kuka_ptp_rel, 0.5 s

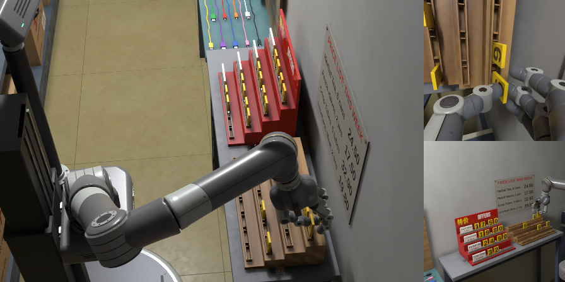R joints 80 58 104 96 -94 98 -5, 609 -197 146, 31 -1 -95, 95 -4 31, 1, tips 0 0 170, 30 31 178, 0 24 181, -30 30 178. Torso joints 550. Camera 291 -1091 1448, 7 68 -73, 99 -12 -2

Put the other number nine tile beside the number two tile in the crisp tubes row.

PTP_REL {A1 -1.48, A2 -5.82, A3 4.84, A4 -2.24, A5 2.71, A6 5.85, A7 0.43}
GRIP(0.1)
